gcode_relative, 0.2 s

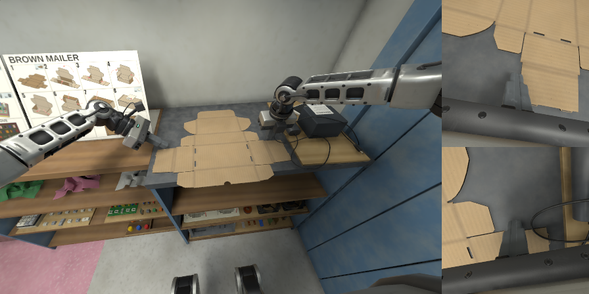R 535 -250 834, 18 0 -98, 0 -100 0, 0. L 541 146 836, 0 -70 -71, -100 1 0, 0. Base. Camera 120 -10 1236, 69 -9 -72, -13 -99 0

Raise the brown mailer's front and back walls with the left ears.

T1 G91 G1 X-25.5 Y0.0 Z-1.0 A0.0 B0.0 C0.0 S0.4
T2 G91 G1 X-27.3 Y-0.2 Z-0.1
